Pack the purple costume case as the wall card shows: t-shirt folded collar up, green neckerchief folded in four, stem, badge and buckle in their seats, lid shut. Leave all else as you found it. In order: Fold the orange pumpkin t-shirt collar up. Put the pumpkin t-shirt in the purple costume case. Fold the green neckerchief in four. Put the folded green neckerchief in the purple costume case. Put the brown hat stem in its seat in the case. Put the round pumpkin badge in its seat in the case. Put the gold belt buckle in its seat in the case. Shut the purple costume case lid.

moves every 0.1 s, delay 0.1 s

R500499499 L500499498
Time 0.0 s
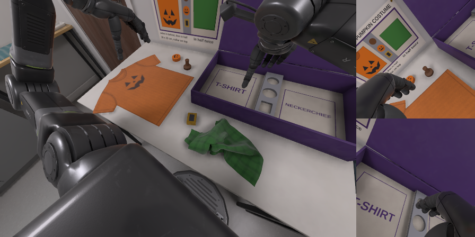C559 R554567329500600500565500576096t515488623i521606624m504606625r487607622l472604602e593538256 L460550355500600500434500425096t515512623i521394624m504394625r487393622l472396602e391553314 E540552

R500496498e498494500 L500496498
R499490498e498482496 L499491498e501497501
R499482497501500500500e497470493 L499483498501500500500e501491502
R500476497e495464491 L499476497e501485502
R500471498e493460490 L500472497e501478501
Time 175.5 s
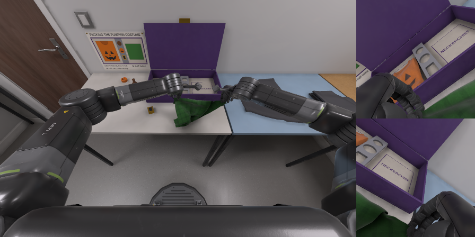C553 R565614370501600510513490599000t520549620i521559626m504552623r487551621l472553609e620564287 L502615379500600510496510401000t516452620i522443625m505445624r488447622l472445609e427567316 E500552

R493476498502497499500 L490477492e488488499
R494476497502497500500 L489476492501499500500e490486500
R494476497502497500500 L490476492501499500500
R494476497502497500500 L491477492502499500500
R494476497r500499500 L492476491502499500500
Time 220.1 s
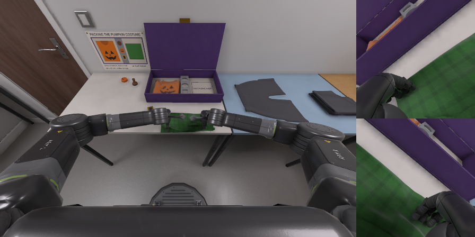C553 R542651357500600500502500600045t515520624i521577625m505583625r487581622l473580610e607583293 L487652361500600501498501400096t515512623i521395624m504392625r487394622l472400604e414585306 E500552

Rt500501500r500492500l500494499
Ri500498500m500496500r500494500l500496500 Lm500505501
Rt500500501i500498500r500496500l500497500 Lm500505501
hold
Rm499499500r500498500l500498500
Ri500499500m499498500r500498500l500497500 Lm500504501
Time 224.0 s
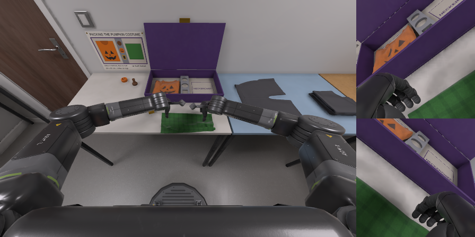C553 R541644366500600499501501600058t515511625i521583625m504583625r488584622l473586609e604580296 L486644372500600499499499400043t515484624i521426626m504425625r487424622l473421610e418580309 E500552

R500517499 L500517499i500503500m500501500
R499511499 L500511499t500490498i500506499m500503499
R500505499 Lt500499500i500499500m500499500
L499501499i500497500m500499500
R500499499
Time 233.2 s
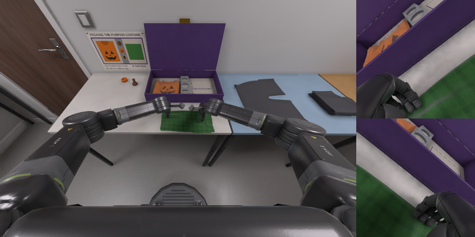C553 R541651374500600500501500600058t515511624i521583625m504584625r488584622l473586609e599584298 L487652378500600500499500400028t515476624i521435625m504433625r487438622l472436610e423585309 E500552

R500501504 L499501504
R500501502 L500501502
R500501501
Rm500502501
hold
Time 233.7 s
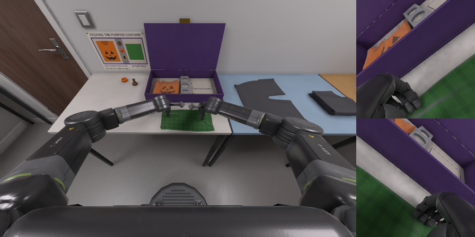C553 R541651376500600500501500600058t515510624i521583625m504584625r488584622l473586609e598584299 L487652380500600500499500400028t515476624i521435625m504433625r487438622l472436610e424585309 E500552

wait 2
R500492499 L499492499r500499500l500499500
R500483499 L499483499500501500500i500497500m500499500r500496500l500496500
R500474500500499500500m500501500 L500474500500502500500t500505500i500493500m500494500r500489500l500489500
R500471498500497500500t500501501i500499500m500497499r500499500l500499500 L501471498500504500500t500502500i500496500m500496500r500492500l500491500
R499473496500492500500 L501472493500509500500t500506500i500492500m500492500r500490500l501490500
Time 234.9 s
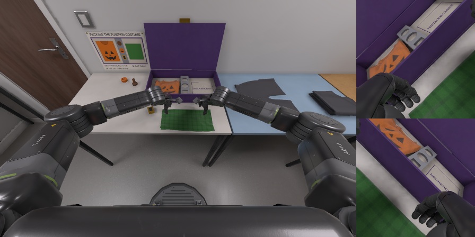C553 R540635373500600500478500598050t516516624i521580625m504582625r488582622l473584609e606576297 L488635373500600500474500403046t515484624i521423625m504423625r487422622l473421609e413576308 E500552

R496489490500485500500i500501500r500499500e508489498 L506489475500516500500t500503500i500497500m500498500r500497500l500497500
R495491491500485500500 L506492476500515500500
R495494491500484500500 L506494478500515500500i500499500
R494494491500484500500 L507494479499516500500
R494495491500484500500 L507495480499516500500
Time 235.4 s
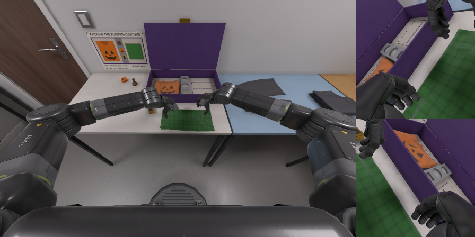C553 R538631369500600500453500588052t515513624i521580625m504581625r488581622l473583609e609571296 L491631362500600501450500414052t515487624i521420625m504420625r487419622l472417609e407573307 E500552

R493495491500484500500 L507495479500516499500
R492495491500484501500 L507495479500516499500
R491495491500484500500 L508495479500516500500
R490495491499484500500 L508495479500516500500
R489496491499485500500 L509496479500515500500
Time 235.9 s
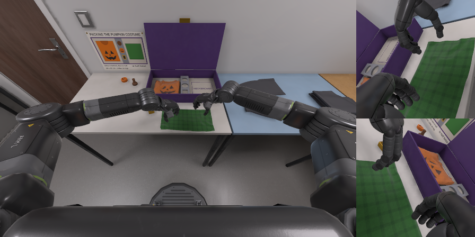C553 R535629365500600500431500572052t515513624i521580625m504581625r488581622l473583609e609570296 L495628352500600500428500431052t515487624i521420625m504420625r487419622l472417609e404572306 E500552

R488496491500485500500 L509497479500515500500e498493501
R487496491500484500500 L510497479500516500500
R486496491500484501500 L510496479500516500500
R485497490500484501500 L510497478499516500500
R485497490500484500500 L511497479499516500500
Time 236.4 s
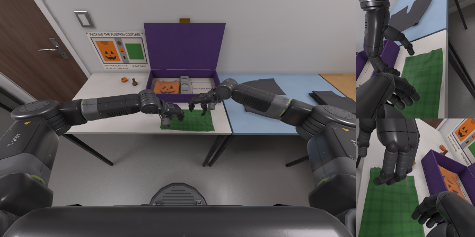C553 R528627361500600500414500551052t515513624i521580625m504581625r488581622l473583609e607570298 L499627342500600501412500452052t515487624i521420625m504420625r487419622l472417609e404569306 E500552

R485497491500484500500 L512497479500516500500
R483497491500484500500e488499509 L512497479500516500500
R483498491500485500500 L511497478500515500500
R482498490500485500500 L512498478500515500500
R482498490500485500500 L513498478500516500500
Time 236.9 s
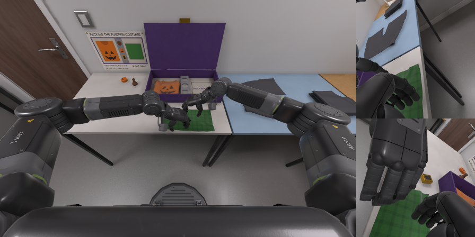C553 R521626357500600500404500527052t515513624i521580625m504581625r488581622l473583609e601571302 L505626332500600500403500477052t515487624i521420625m504420625r487419622l472417609e407569308 E500552

R482498491500485500500 L513499479500515500500
R484498492500487500500 L511499482500513500500
R487499493500489500500 L509499484499511500500
R489499494500492500500 L507499488499508500500
R494499497500495500500 L504499493500504499500
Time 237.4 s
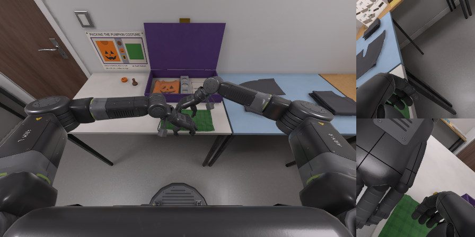C553 R513626353500600500400500505052t515513624i521580625m504581625r488581622l473583609e595572305 L510626323499600500400499500052t515487624i521420625m504420625r487419622l472417609e411569310 E500552

R497499498
hold
L500499499500500500500
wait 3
R501499499
hold
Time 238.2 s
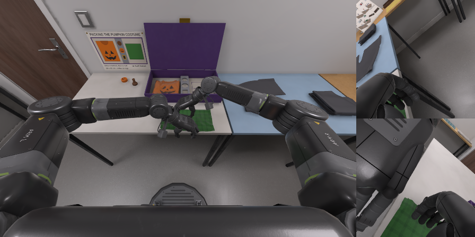C553 R512626353500600500400500502052t515513624i521580625m504581625r488581622l473583609e594572306 L511626322500600500400500502052t515487624i521420625m504420625r487419622l472417609e411569310 E500552

L501499499
hold
hold
hold
B503499500
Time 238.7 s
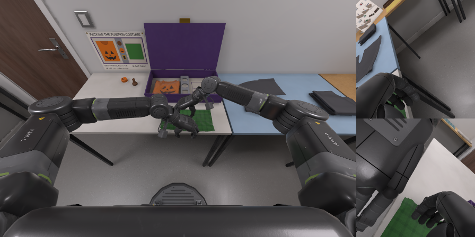C553 R512626353500600500400500502052t515513624i521580625m504581625r488581622l473583609e595573306 L511626322500600500400500502052t515487624i521420625m504420625r487419622l472417609e411569310 E500552

B513498500
B527496500
B540493500
B547492500
R501502504 L501501504 B549491499
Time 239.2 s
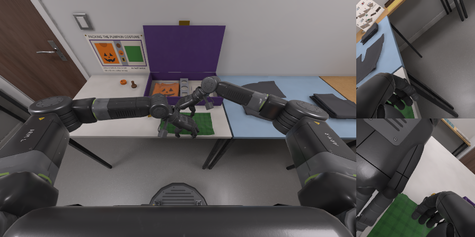C553 R512626354500600500400500502052t515513624i521580625m504581625r488581622l473583609e595573310 L512626323500600501400500502052t515487624i521420625m504420625r487419622l472417609e413570314 E500552

B545492499
B537494500
B524496500
B510498500
hold
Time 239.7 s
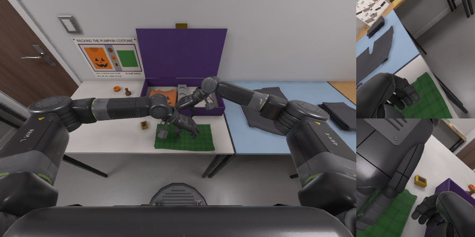C553 R512627352500600499400500502052t515513624i521580625m504581625r488581622l473583609e595572303 L511626321500600500400500502052t515487624i521420625m504420625r487419622l472417609e411569308 E500552

hold
hold
hold
hold
hold
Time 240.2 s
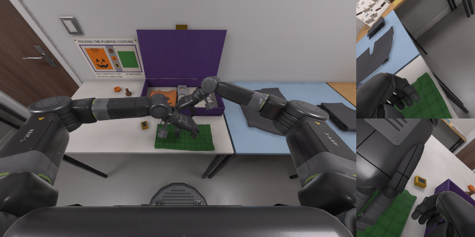C553 R512626353500600500400500502052t515513624i521580625m504581625r488581622l473583609e594573306 L511626322500600500400500502052t515487624i521420625m504420625r487419622l472417609e412570310 E500552

hold
hold
hold
hold
L500500500
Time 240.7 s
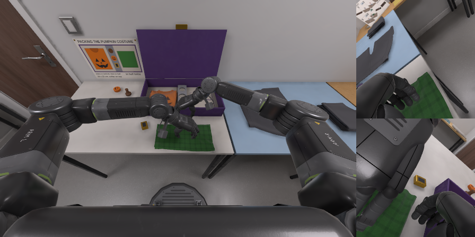C553 R512626353500600500400500502052t515513624i521580625m504581625r488581622l473583609e595573306 L511626322500600500400500502052t515487624i521420625m504420625r487419622l472417609e411570310 E500552

R499505499e497522497 L500505499e500520496
R499514499e494544493 L500513498e500542493
R500523498e491558492 L499522498e501556491
R500524499e490556493 L499525499e503556492
R500522499e490551495 L500523500e504551493
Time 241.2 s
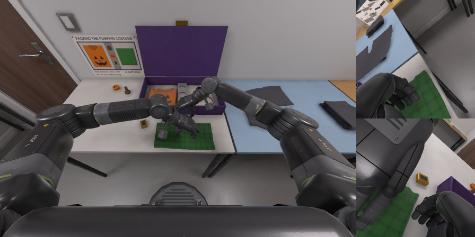C553 R512627352500600500400500502052t515513624i521580625m504581625r488581622l473583609e592586302 L511627321500600500400500502052t515487624i521420625m504420625r487419622l472417609e412582306 E500552

R500515500e491542497 L500516500e504543495
Re492527497 Le504529496
L500500499
hold
hold
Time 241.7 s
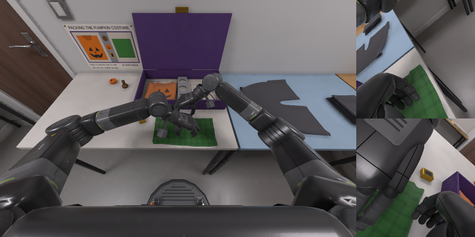C554 R512625350500600500400500502052t515513624i521580625m504581625r488581622l473583609e589591298 L511625319500600500400500502052t515487624i521420625m504420625r487419622l472417609e413587302 E500552

hold
R500500499 L500500499
R500503499 L500503499
R500508498 L500508498
R500514497 L500514498
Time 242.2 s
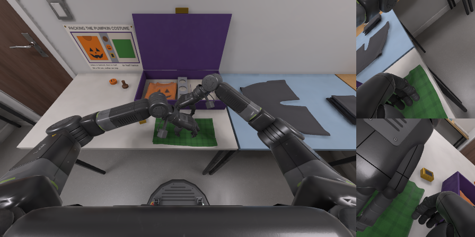C554 R512626350500600500400500502052t515513624i521580625m504581625r488581622l473583609e589591298 L511626319500600500400500502052t515487624i521420625m504420625r487419622l472417609e413588301 E500552

R499517497 L500517498
R499519497 L500519498
R499519498 L500519498
R500516498 L500516498
R500512498 L500512498
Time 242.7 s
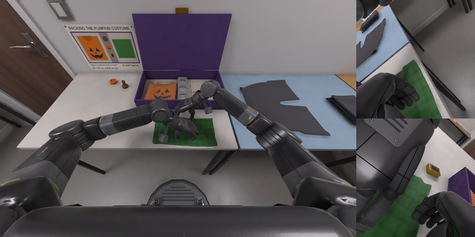C554 R512635349500600500400500502052t515513624i521580625m504581625r488581622l473583609e588595296 L511635318500600500400500502052t515487624i521420625m504420625r487419622l472417609e413592299 E500552

R500506499 L499506499
R500502499
hold
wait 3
L500500499
R500501499 L500502500
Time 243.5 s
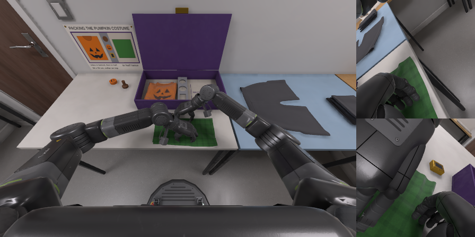C554 R512638349500600500400500502052t515513624i521580625m504581625r488581622l473583609e588596295 L511638318500600500400500502052t515487624i521420625m504420625r487419622l472417609e413593298 E500552

R500502499 L500503500
R500503499 L500503499
R500503499 L500502499
R500504499 L500503499
hold
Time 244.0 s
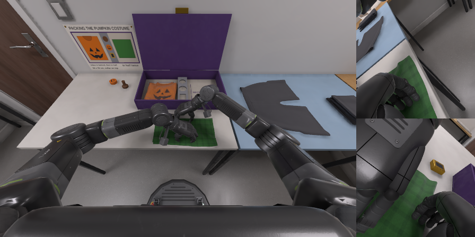C554 R512639349500600500400500502053t515513624i521580625m504580625r488581622l473583609e588596295 L511639318500600500400500502052t515487624i521420625m504420625r487419622l472417609e413593298 E500552

L500503499
Rt501504500i500498500m500499500r500495500l500495500 Lt501495500i500502500r500505500l500505500
Rt501514499i500493500m500497500r500494500l500494500 Lt501487499i500506500m500503500r500506500l500506500
Rt502523496i500489498m500494499l500495500 Lt502478497i500510499m500505499
R501503499t502524495i500488498m500493499r500496500l500496500 Lt502479496i500511498m500506499r500504500l500504500
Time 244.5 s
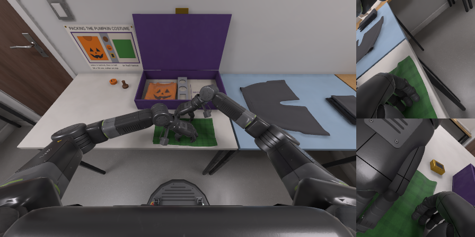C554 R512639349500600500400500502043t515519624i521577625m504578625r488576622l473578609e588596296 L512639319501600500400501502043t515480624i521423625m504422625r487424622l472422609e414594299 E500552

Ri500490498m500493499r500494500l500495500 Lt501485497i500511499m500507500r500505500l500505500
Rt500502500i500495500m500495500r500493500l500494500 Lt500497500i500506500r500506500l500506500
Rt499497502i500498501m500498501r500496500 L498502499t500502501i500502500r500504500
R501502499t499491503i500503501m500501501r500501500l500501500 L498503499t499509503i500498501m500499501r500499500l500499500
R501503499t499487503i500506501m500503501r500505500l500504500 Lt499513503i500494501m500497501r500496500l500496500
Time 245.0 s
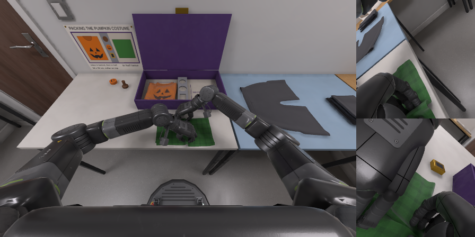C554 R512639349499600500400499502019t516534621i521566624m504570624r488569622l473571609e588596295 L512639318501600500400501502019t516465621i521433624m504430624r487431622l472429609e413594298 E500552

Rt499487502i500507501r500505500l500505500 Lt499513502i500493501m500496501r500495500l500495500
Rt499488502i500507502m500504502 Lt499512502i500493501m500496501
Rt499489501i500506501 Lt500511501i500494501m500496501
Rt499491501i500506501m500503501 L499503500t500510501
Rt500493501 Li500496501
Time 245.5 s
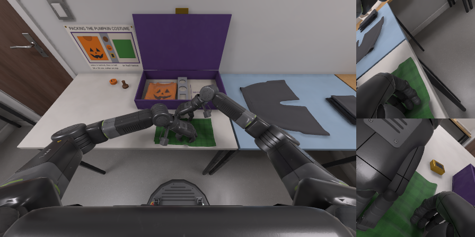C554 R512639349500600500400500502038t515520624i521573625m504573625r488574622l472576609e588596296 L512639319501600500400501502037t514479624i521427625m504426625r487426622l472424609e413594299 E500552

R500503500t501503500i500499500m500499500r500495500l500495500 Lt501498500i501500500m500500501r500505500l500504500
Rt501514498i500493499m500496499r500494500l500494500 Lt501486498i500506499m500503499l500505500
Rt502524495i500488498m500494499 Lt502475494i500512497m500506498
R501503499t502526493i500486497m500493498r500497500l500497500 L499502499t503471492i499514497m500508498r500502500l500502500
Rt502520493i500488497m500493498r500496500l500496500 L499502499t503476491i499514496m500508498r500503500l500503500
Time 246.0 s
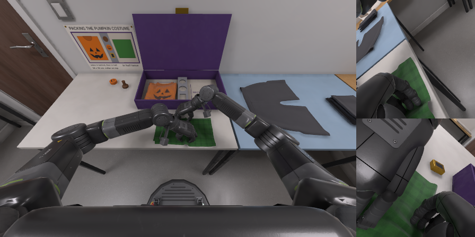C554 R511639349500600500400500502017t516536621i521566624m504569624r488569622l472570609e588596295 L512639318501600500400501502016t516463621i521434623m504430624r487430622l472428609e414594298 E500552

Rt500506499i500494499m500495500r500495500l500495500 L499501499500500501500t501490497i500508499m500505500r500505500l500505500
R501502499t499497503i500499501r500495500l500495500 L499501499t500502502i500503500r500505500l500505500
Rt499494503i500500501m500499501r500496500l500496500 L499502499t499505503i500501501m500501501r500505500l500505500
R501503499t499493503m500499501r500496500l500496500 L499503499t499507503m500500501r500504500l500504500
Rt499494502i500501501m500499501r500497500l500497500 Lt499507503i500499501r500503500l501503500
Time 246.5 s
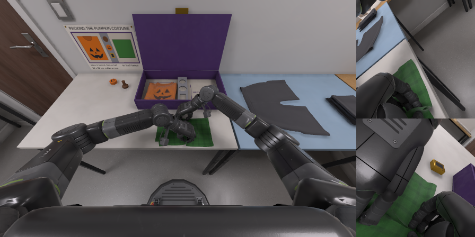C554 R512639349500600500400500502006t516541621i521560624m504563624r488562622l472564609e588596295 L512639318501600500400501502003t516457620i520440623m504437623r487437622l472435609e414594298 E500552

Rt499495502 Lt499506502
R501504499t499493502i500504501m500502501r500503500l500503500 Lt500508502i501496501m500498501r500498500l500498500
Rt499490502i500507501m500504501r500507500l500507500 Lt500511503i501494502m500496502r500494500l500494500
Rt499489502i500507501m500505501r500508500l500508500 Lt500511503i500493502r500494500l500493500
R501503499t500489502i500507501 Lt499512502i500493502m500496502r500496500
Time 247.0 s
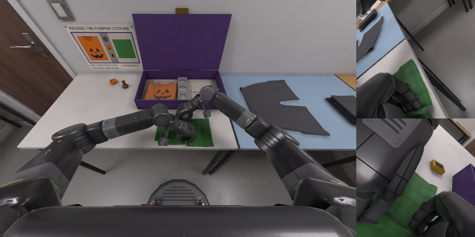C554 R512639349499600500400499502014t515534623i521563624m504564624r488564622l472566609e588596296 L512639318501600500400501502013t516465623i521438624m504436624r487435622l472433609e414594299 E500552

Rt500489502i500506501m500504501 L498503500t499512501i500494501m500496501
Rt500490502 Lt499511501i500494501
Rt500491501m500503501 Lt500509501m500497501
Rt500498500m500501500r500496500l500497500 L499503500t501498500i500500501m499500500r500505500l500505500
Rt501509498i500496499m500498499r500495500l500495500 Lt502484497i500507499m500504499l500506500
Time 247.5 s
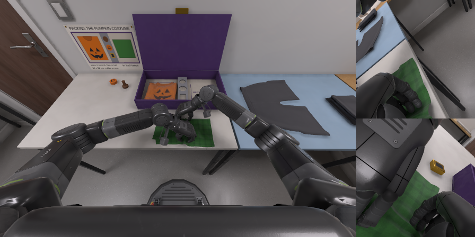C554 R512639349500600500400500502027t515527624i521569625m504568625r488568622l472570609e588596296 L512639319500600500400500502028t515476624i521433625m504433625r487433622l473430609e414594299 E500552

Rt502520495i500490498m500495499 Lt503472491i500514496m500507498
R501503499t503530489i500484496m500492498 L499502499t503470488i500517494m501509497r500502500l500503500
Rt504533483i499481493m500490496 L499501499t502479490i499513495m500508497r500503500l500503500
R501502499t502522488i499486495m500492497r500498500l501498500 L499501499t501486494i499510497m500505499r500503500l500503500
R501502499t502516492i500489496m500494498r500497500l501497500 L500502499t501490496i499509498m500503500r500503500l500503500
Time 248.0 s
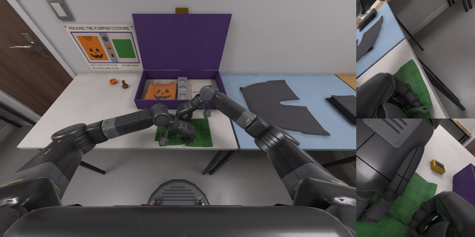C554 R512639349500600500400500502000t517546619i520560623m504562623r488563622l472565609e588596295 L511639318500600500400500502000t516455619i520441623m504441623r487439622l472438609e413594298 E500552

Rt501511495i500491497m500495499r500497500 Lt501494498i500507498r500503500
R501503499t500506498i500493498m500496500r500497500l500497500 L499503500t500498500i500505499m500502500r500503500l500503500
Rt499501500i500496499m500498500 L499503500t500501502i500503500m500501501
Rt500504499i500494499m500497500 Lr500502499
Rr500499500l500499500 Lt500502501i500502500r500502499l500501500
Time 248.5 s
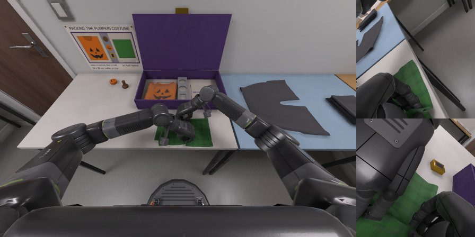C554 R512639349499600500400499502000t517545620i521560624m504560624r488559622l473560609e588596295 L512639318501600500400501502001t516458622i520443624m504442624r487444622l472442609e414594298 E500552

Rt501513495i500490497m501495499 Lt500495499i500505499m500502500r500503500l500502500
R501504500t502519491i500487495m501493497r500499500l500499500 Lt500494498
Rt503527484i499482492m501490496r500499500 Lt501486494i500509497m500504498
R501504499t504529482i499480491m500489495r500498500l500499500 L498503499t502480490i500513495m500506497r500502500l500501500
R501503499i499479491 Lt504470483i499519492m501509496
Rt504529482i499478491l500499500 Lt505467480i499521491m501510496
Rl500499500 Lt505466479i499522490l500501500
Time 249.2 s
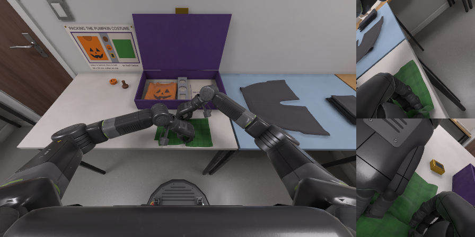C554 R512639349499600500400499502000t516547620i519561624m503559624r488556622l472559609e588596296 L512639318501600500400501502000t515457622i519443625m505445624r487447622l472444609e414594298 E500552

Rt505530481i500477490m501489495r500499500l500499500 L499503500i501523489m500510495r500501500l500502500
Rt505530481m501488495l500499500 Lt507466478
Rt504530481i499476490l500499500 Li501524489m500511495r500502499
Ri493479491r500499500l500499500 L499502499
Rt504531480m501486494l500499500 Lt505465479
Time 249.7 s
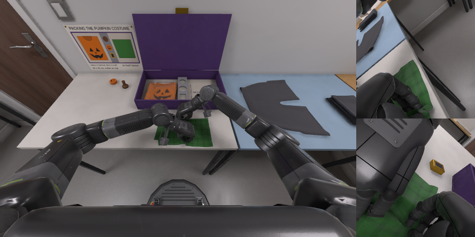C554 R512639349499600500400499502000t517546620i526559625m503560625r488555622l472557609e588596296 L512639319500600500400500502000t516456622i521443625m503446624r487448621l472446609e413594298 E500552

Ri494479490 Ll500501500
Rr500499500 Lt505465478i498524489m502511495
Ri495478490 Lt505465478i498525489r500501500
Li498525488l501501500
Lm500512494r500501500
R500501499i497477490 L499501499t505464477i498525488
